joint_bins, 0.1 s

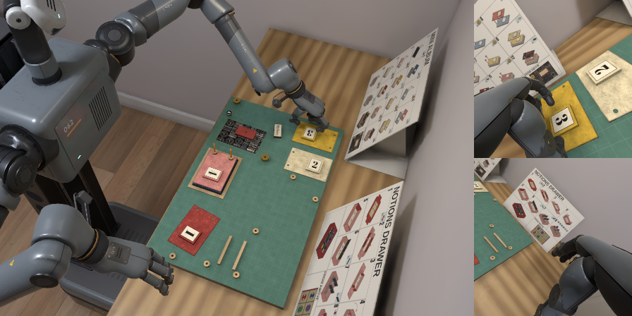R joints 5 75 28 119 -95 90 -169, 440 -302 305, -1 0 -100, 97 25 0, 96, tips 17 -13 122, 29 106 123, 6 107 125, -18 107 121. L joints 72 88 -102 102 52 -29 65, 615 414 55, -1 0 -100, -99 -11 1, 33, tips 17 -12 111, 27 -81 112, 6 -44 75, -13 -40 66. Torso joints 640. Base. Camera 760 -568 1205, -22 55 -81, 93 38 0

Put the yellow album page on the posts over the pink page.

128 128 128 128 128 128 128 255 128 128 128 128 128 128 128 128 128 128 128 128 127 127 129 127 126 127 132 88 128 128 128 128 128 128 128 128 128 128 128 128 128 128 128 128
